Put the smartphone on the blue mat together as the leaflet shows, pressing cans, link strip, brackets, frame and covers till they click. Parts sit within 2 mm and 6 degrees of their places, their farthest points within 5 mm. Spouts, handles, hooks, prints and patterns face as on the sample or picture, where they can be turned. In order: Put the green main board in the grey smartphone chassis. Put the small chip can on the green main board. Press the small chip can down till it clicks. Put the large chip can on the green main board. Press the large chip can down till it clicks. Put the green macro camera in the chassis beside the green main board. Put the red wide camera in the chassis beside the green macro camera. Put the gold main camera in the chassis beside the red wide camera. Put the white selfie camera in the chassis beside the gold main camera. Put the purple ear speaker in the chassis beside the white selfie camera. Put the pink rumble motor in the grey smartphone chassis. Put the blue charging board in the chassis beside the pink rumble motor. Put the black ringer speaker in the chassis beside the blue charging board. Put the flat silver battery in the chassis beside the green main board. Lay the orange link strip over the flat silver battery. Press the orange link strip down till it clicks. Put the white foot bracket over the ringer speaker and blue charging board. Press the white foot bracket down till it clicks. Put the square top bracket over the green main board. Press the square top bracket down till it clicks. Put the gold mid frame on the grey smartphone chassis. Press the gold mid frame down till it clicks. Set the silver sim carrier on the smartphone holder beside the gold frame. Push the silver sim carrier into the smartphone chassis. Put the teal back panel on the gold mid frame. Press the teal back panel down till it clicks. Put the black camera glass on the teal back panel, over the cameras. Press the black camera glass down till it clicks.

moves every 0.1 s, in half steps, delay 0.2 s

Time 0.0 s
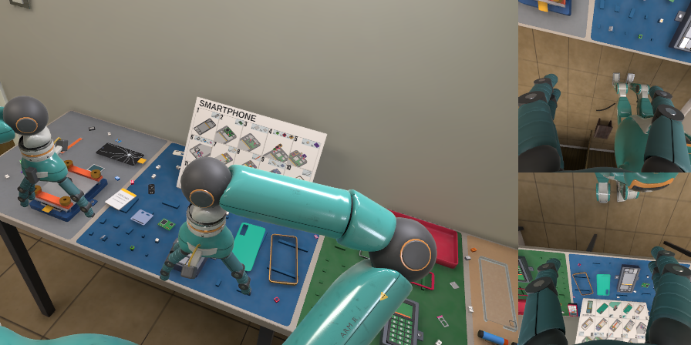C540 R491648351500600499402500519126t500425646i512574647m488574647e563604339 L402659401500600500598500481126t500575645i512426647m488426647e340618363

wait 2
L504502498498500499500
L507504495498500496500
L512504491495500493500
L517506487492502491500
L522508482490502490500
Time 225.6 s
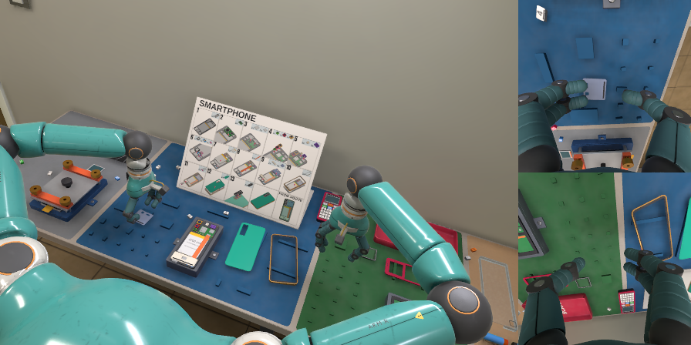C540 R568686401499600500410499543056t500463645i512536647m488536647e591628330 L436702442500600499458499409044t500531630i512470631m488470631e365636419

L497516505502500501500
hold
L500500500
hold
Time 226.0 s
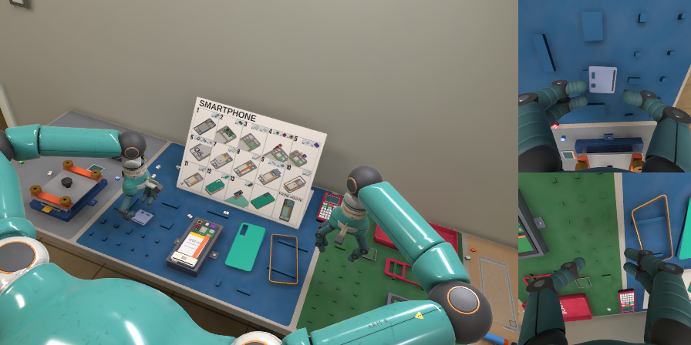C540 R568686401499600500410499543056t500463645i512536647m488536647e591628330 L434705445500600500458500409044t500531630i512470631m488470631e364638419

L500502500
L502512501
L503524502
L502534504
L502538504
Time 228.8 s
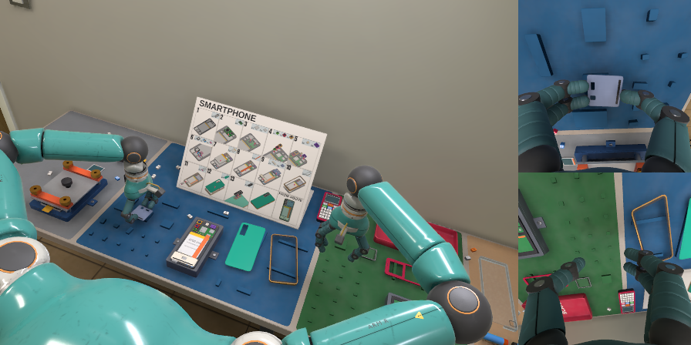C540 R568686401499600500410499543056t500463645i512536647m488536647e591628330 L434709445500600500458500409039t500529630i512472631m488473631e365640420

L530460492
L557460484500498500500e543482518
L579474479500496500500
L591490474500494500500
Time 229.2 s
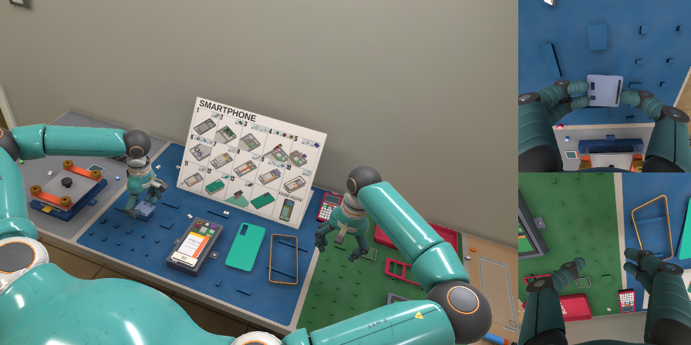C540 R568686401499600500410499543056t500463645i512536647m488536647e591628330 L441702444500600500459500409039t500529630i512472631m488473631e369637422

L596500474500494500500
L596502474500494500500
L596500474500496500500e589498519
L595500471500496500500
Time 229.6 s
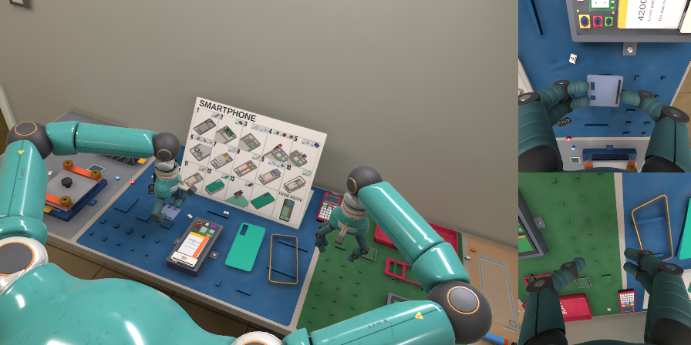C540 R568686401499600500410499543056t500463645i512536647m488536647e591628330 L464701437499600499463499407039t500529630i512472631m488473631e387638429

L589510473500494500500
L580518477
L549524487500498500500
L519528495
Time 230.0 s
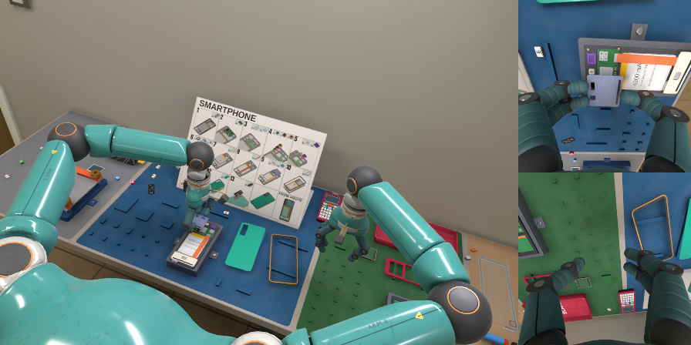C540 R568686401499600500410499543056t500463645i512536647m488536647e591628330 L481702432499600499466499406039t500529630i512472631m488473631e407639431

L503520499
L500506500
hold
hold
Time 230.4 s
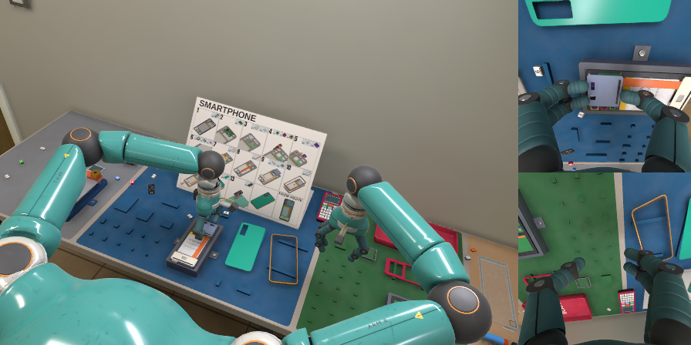C540 R568686401499600500410499543056t500463645i512536647m488536647e591628330 L484706432499600499466499406039t500529630i512472631m488473631e410642431

L502502501
hold
L503504499
Lt500497499i500502499m500502499
L500504500i500502500m500502500
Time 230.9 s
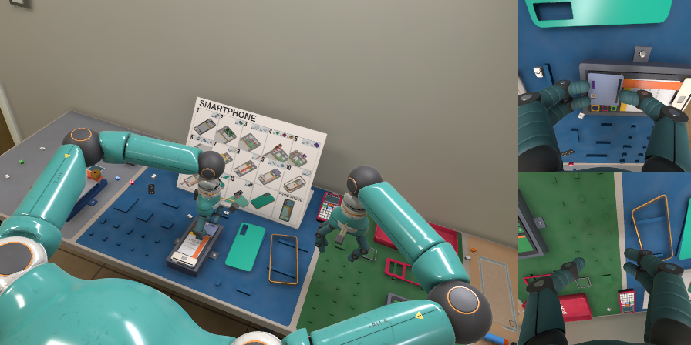C540 R568686401499600500410499543056t500463645i512536647m488536647e591628330 L484707432499600499466499406034t500526629i512474630m488475630e410642431

Lt500498501i500504501m500504501
Lt500497501i500504501m500504501
Lt500497501i500504501m500504501
Lt500497500i500499500m500505500
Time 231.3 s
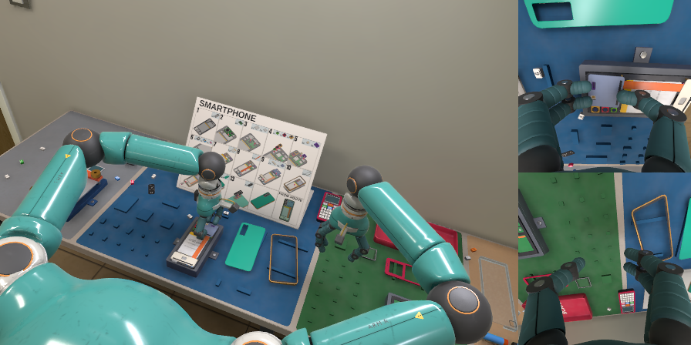C540 R568686401499600500410499543056t500463645i512536647m488536647e591628330 L484707432499600499466499406029t500523629i512477630m488478630e410642431

Lt500497500m500505500
Lt500497500m500505500
Lt500497500m500505500
L500500500500496500500t500497500m500505500
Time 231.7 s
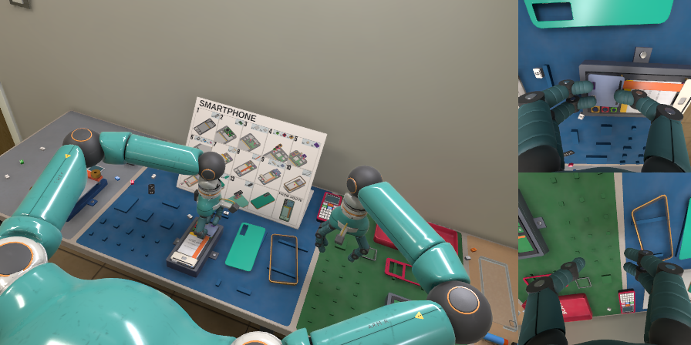C540 R568686401499600500410499543056t500463645i512536647m488536647e591628330 L484707432499600499466499406022t500519629i512477630m488484630e410642431

L501500503500492500500t500497500m500505500
L501500503500492500500t500497500m500505500
L500500500t500497500m500505500
Lt500497500m500505500
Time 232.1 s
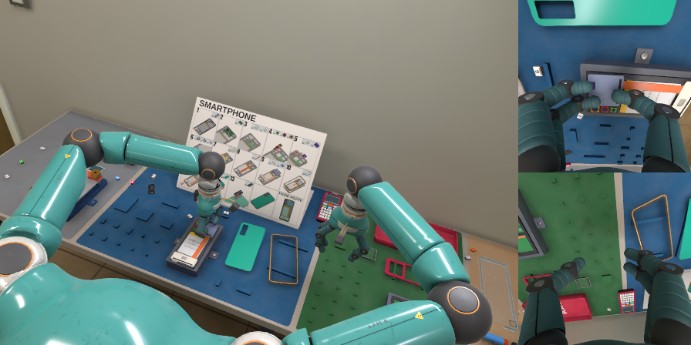C540 R568686401499600500410499543056t500463645i512536647m488536647e591628330 L484707432499600499471499404015t500516629i512477630m488490630e410642431

L500502500t500497500m500505500
Lt500497500m500504500
Lt500497500
Lt500497500
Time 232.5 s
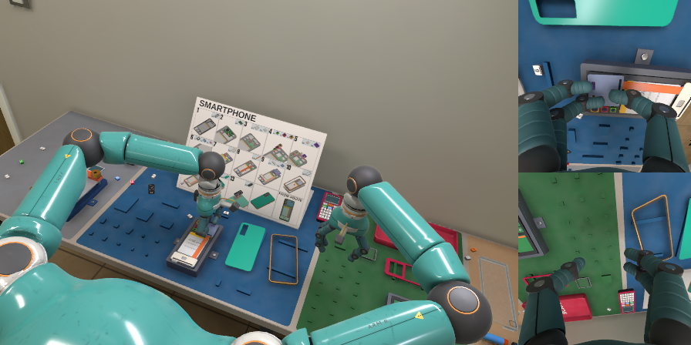C540 R568686401499600500410499543056t500463645i512536647m488536647e591628330 L484707432499600499471499404010t500513629i512477630m488494630e410642431

Lt500497500
Lt500497500
Lt500510500i500505501m500486500
Lt500522500i500497501m500477500
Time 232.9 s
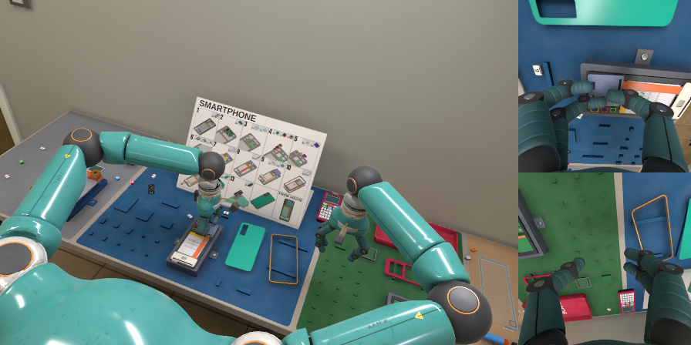C540 R568686401499600500410499543056t500463645i512536647m488536647e591628330 L484707432499600499471499404006t500510629i512477630m488496630e410642431

Lt500530500i500490501m500475500
Lt500527499i500487501
Lt500519499i500488501m500490500
Lt500501500i500495500
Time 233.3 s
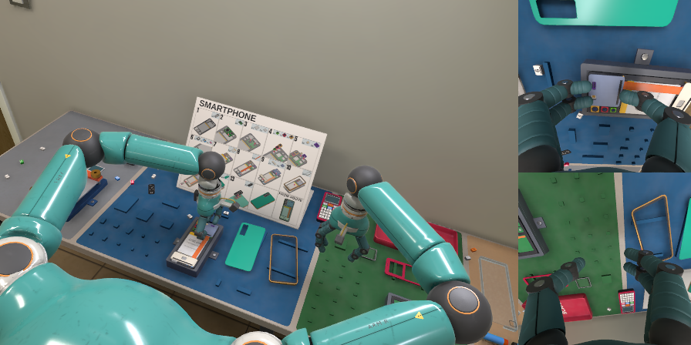C540 R568686401499600500410499543056t500463645i512536647m488536647e591628330 L484707432499600499471499404048t500537629i512471631m488472630e410642431

L500498500t500491501i500500499m500498500
L500494500t500489501i500502500
L500490500i500502500m500501500
L500486500
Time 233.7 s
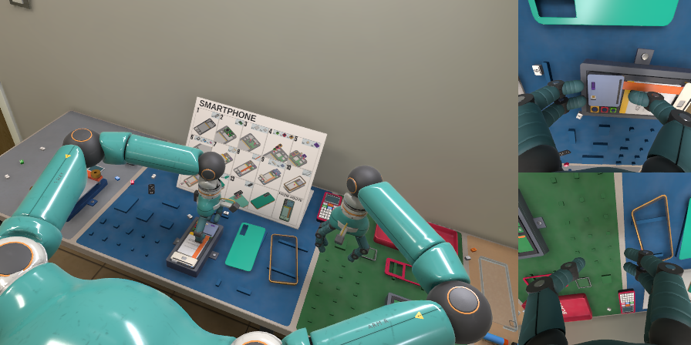C540 R568686401499600500410499543056t500463645i512536647m488536647e591628330 L484706432499600499471499404050t500535630i512467631m488468630e410642431

L500486500i500501500
L500490500
hold
hold
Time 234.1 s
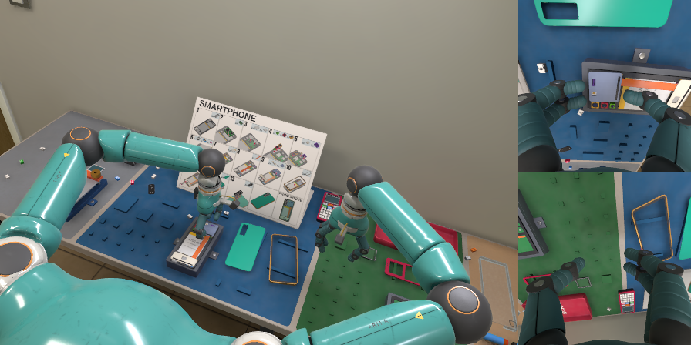C540 R568686401499600500410499543056t500463645i512536647m488536647e591628330 L484704432499600499471499404047t500533630i512468631m488469630e410641431

L497500489495500501500e498494499
L493502475490500501500
L489504466486502504500
L488510465486502504500
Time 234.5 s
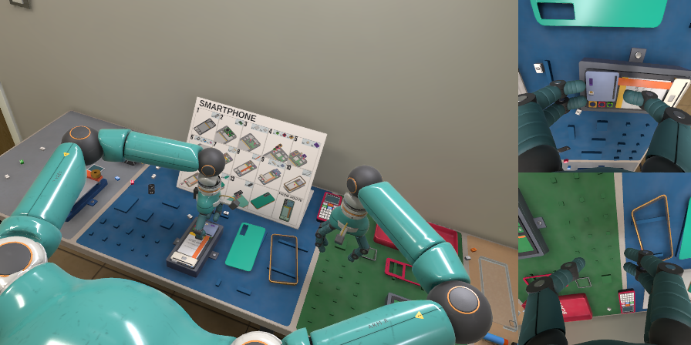C540 R568686401499600500410499543056t500463645i512536647m488536647e591628330 L483704429498600495471495405047t500533630i512468631m488469630e409640431

L494512478490500501500
L498512492
hold
L500504500
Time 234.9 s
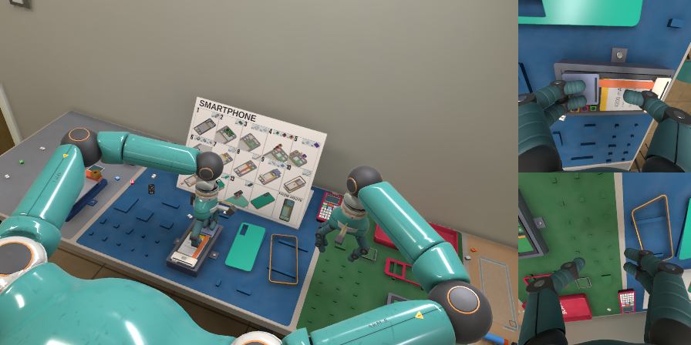C540 R568686401499600500410499543056t500463645i512536647m488536647e591628330 L482706424497599489470488405047t500533630i512469630m488469630e409642431

L500504500499502502500
L498504499499506502500m500499501
L498504499499506502500
L497504501500506500500
hold
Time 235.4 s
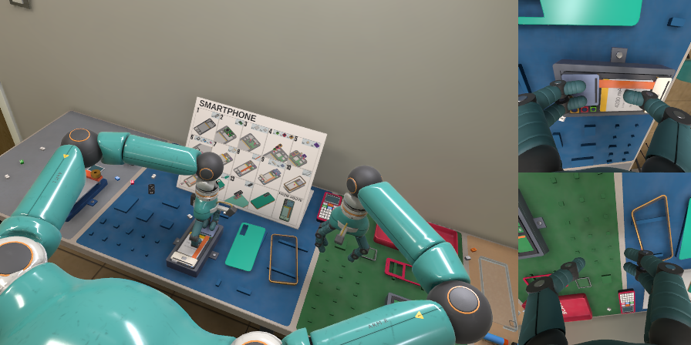C540 R568686401499600500410499543056t500463645i512536647m488536647e591628330 L482706424496599489468488406047t500533630i512469630m488469630e409642431

hold
Li500499501
Lm500498501
L500508500
L500516500i500499502
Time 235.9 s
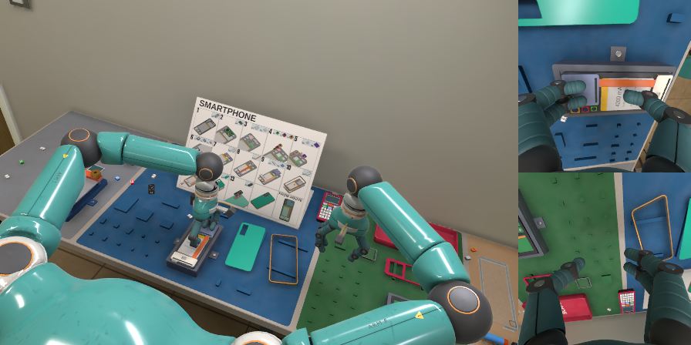C540 R568686401499600500410499543056t500463645i512536647m488536647e591628330 L481706424497599489466488407047t500533630i512469630m488469630e409642431

L500522500
L499528497m500497502
L498532496m500496503
Li500497504
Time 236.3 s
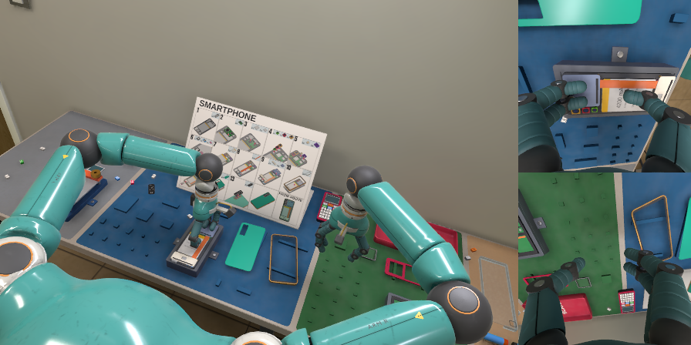C540 R568686401499600500410499543056t500463645i512536647m488536647e591628330 L482707425497600490466490406045t500533630i512470629m488471628e409643431

Li500496505m500495505
Li500495505m500494505
Li500494506m500494506
L498524496i500493506m500493506
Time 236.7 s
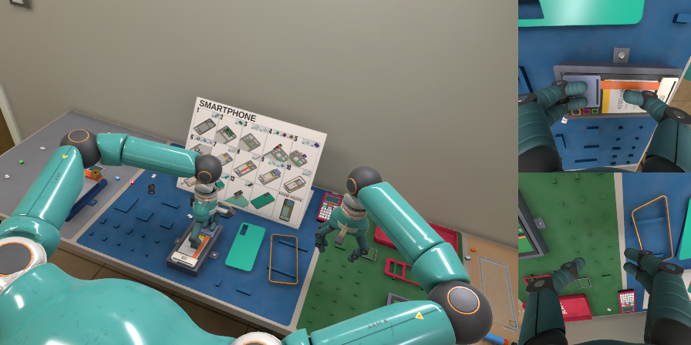C540 R568686400499600500410499543056t500463645i512536647m488536647e591628330 L482707425498600491467491406045t500533630i512471628m488471628e408643431

L498514496m500493507
L497502498i500492506m500493506
L498486499i500492505m500493506
L499472502
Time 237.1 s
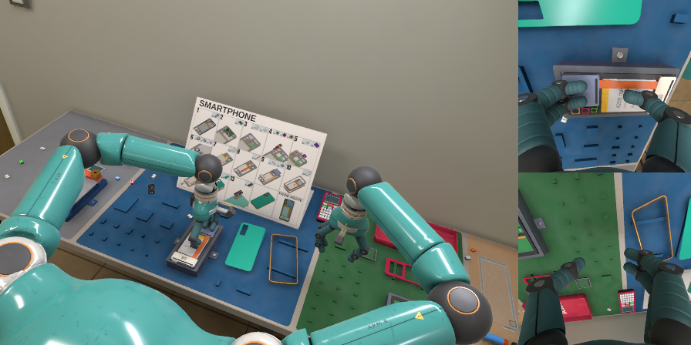C540 R568686401499600500410499543056t500463645i512536647m488536647e591628330 L482706424497600490466490406047t500533630i512469631m488469631e408643431

L501468503i500498501m500498501
L500474500i500504497m500504497e499480497
Li500505496m500505496
L500496500
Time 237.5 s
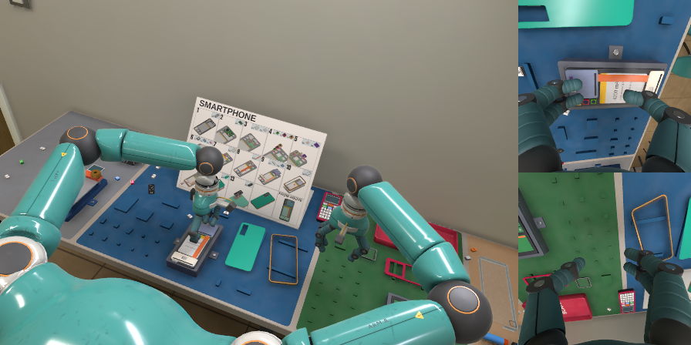C540 R568686401499600500410499543056t500463645i512536647m488536647e591628330 L481701424496599489466488407051t500533630i512464634m488465634e409639431

L500500500m500502498
hold
L500504500
L500516500
L500526500
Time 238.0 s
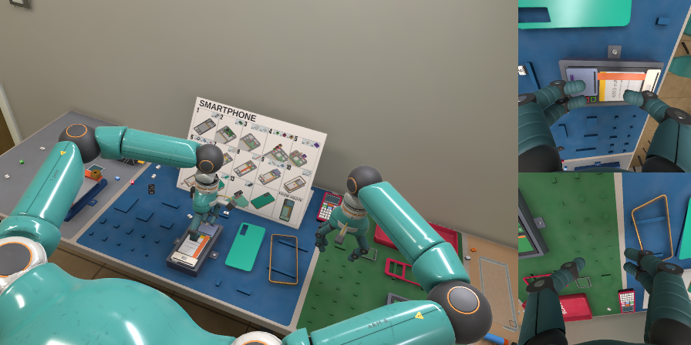C540 R568686401499600500410499543056t500463645i512536647m488536647e591628330 L481700424496599489466488407047t500533630i512468631m488469631e409639431

L499528497
L499526497
L500524500
L500520500
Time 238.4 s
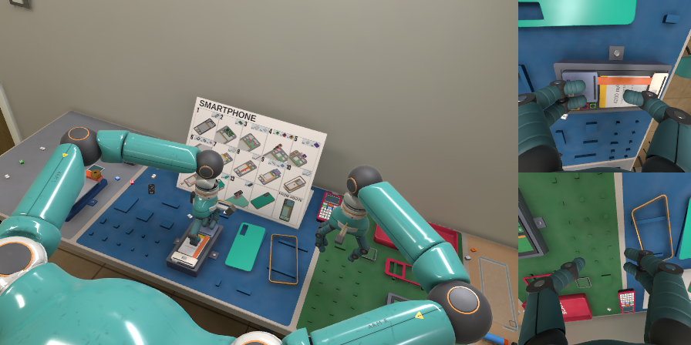C540 R568686401499600500410499543056t500463645i512536647m488536647e591628330 L481706424496599489466488407047t500533630i512469630m488469630e409642431

L498522499
L498526499m500498502
L498532496i500497503m500497503
L498534496i500496504m500496504
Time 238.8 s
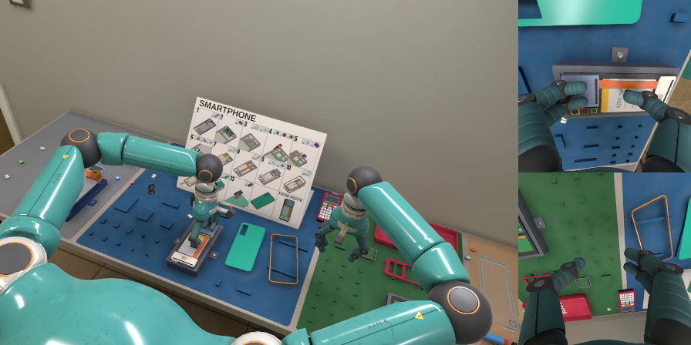C540 R568686401499600500410499543056t500463645i512536647m488536647e591628330 L482707425497600490466490406044t500533630i512471628m488471628e409643431

Li500495505m500495505
Li500494506m500493507
L497532494493500505500i500493507
Li500492508m500491508
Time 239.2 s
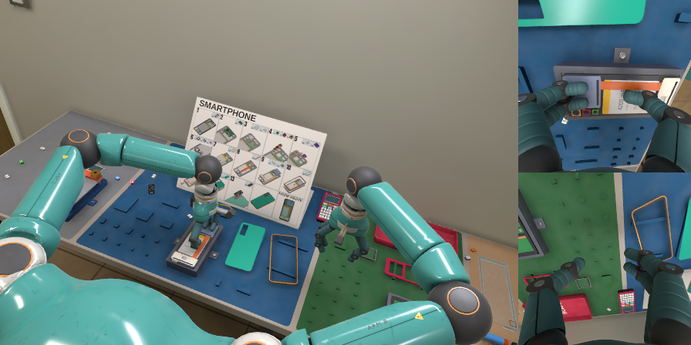C540 R568686400499600500410499543056t500463645i512536647m488536647e591628330 L482708425498600492466492406043t500533630i512472627m488472626e408643431

Lm500491509
L496530495i500492507m500490509
L496520495i500491507m500489509
L496506495i500491507
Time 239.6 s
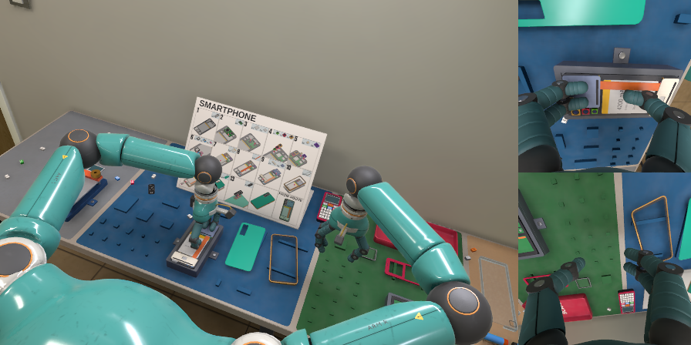C540 R568686400499600500410499543056t500463645i512536647m488536647e591628330 L482707425498600492467492406045t500533630i512471629m488471629e408643431

L497490498i500491506m500489507
L499474502i500492504m500490505
L501468503
L500470500i500503497m500503497
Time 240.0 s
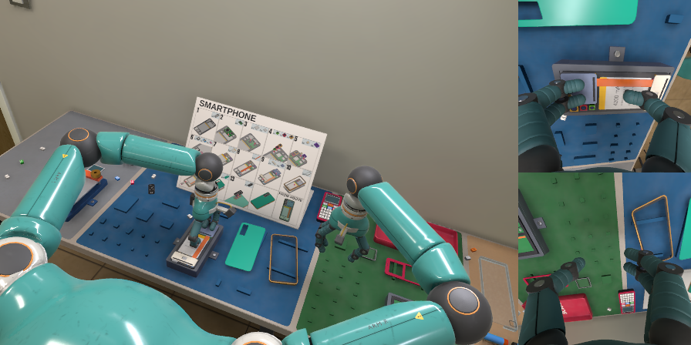C540 R568686401499600500410499543056t500463645i512536647m488536647e591628330 L482704424496599490467489406053t500533630i512463635m488462636e409642431

L500484500i500506496m500507495
Li500506496m500507495
L500500500
Lt500500501m500502499
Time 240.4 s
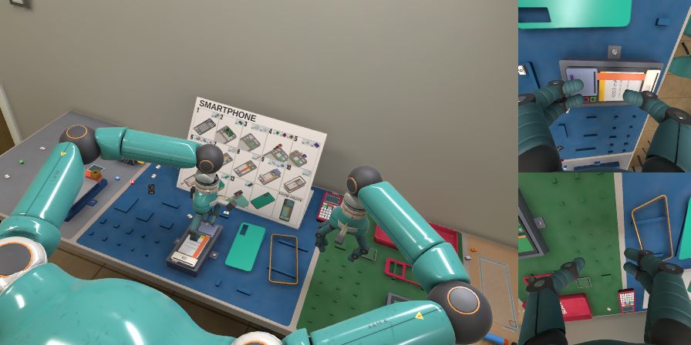C540 R568686401499600500410499543056t500463645i512536647m488536647e591628330 L482700424496599489467488407049t500533630i512467632m488466632e409640431

L501500503t500500501
L504500514503500499500t500500499e501490498
L509502528505500499500t500500499
L516502544506500497500
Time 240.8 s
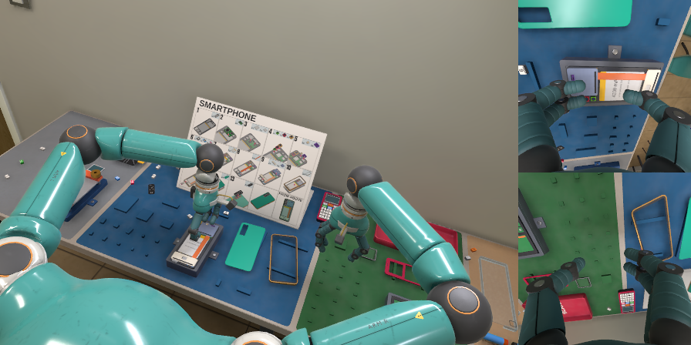C540 R568686401499600500410499543056t500463645i512536647m488536647e591628330 L482700426496599489467489406047t500533630i512468631m488468631e409639431

L518504552506500497500
L518510554508500498500
L516520544508500498500
L509534524
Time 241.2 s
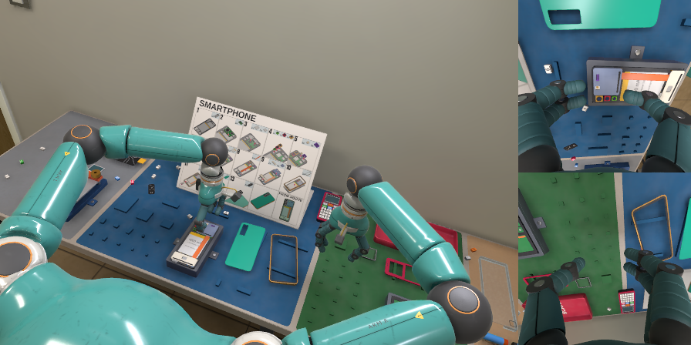C540 R568686401499600500410499543056t500463645i512536647m488536647e591628330 L485701436498600494466494406047t500533629i512468631m488468631e412640431

L502540508
L500534500
L501524498
L500520500
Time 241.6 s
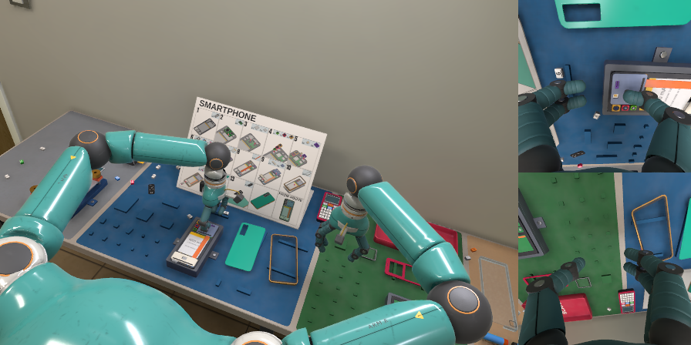C540 R568686401499600500410499543056t500463645i512536647m488536647e591628330 L487708440499600496466496406047t500532628i512468631m488468631e413644431

L500526500t500501502
L499530502t500501504
L499534502
Lt500501507
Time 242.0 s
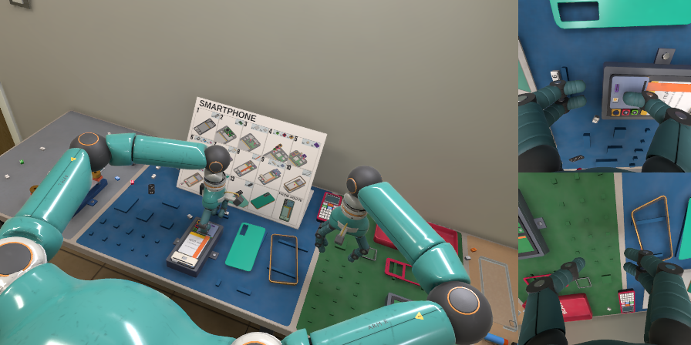C540 R568686400499600500410499543056t500463645i512536647m488536647e591628330 L487709439499600496466496406046t500532625i512468631m488468631e414645431

Lt500502508
Lt500502509
Lt500503510
hold
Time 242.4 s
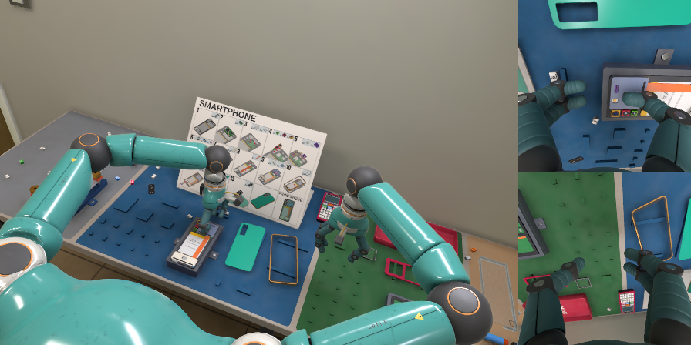C540 R568686400499600500410499543056t500463645i512536647m488536647e591628330 L487709439499600495466495406046t500531625i512468631m488468631e414645431

L498534503t500504510
L498534503t500505510
L498526503t500505510
L498514503t500506510
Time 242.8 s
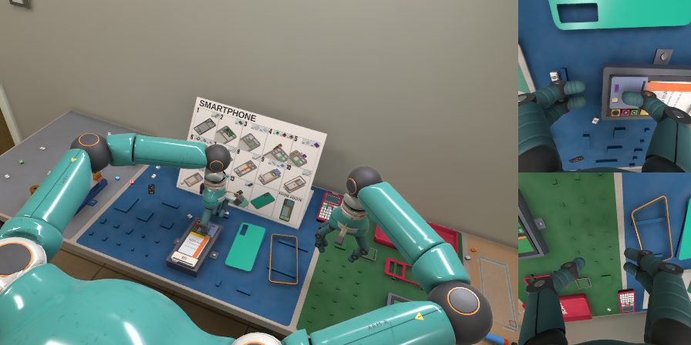C540 R568686400499600500410499543056t500463645i512536647m488536647e591628330 L487708439499600494466494406045t500531627i512468631m488468631e414645431

L498498503e496488500
L497482501e494480499
L498474499t500506505e492480498
L498470499t500503500
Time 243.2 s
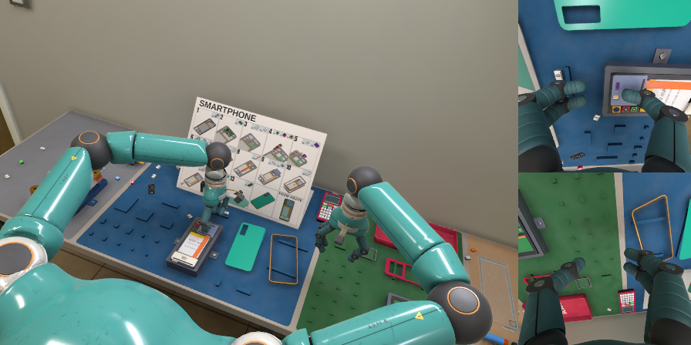C540 R569686401499600500410499543056t500463645i512536647m488536647e591628330 L487706440498600495466495406049t500534635i512468631m488468631e414643431

L500480500t500498495
Lt500496493
hold
hold
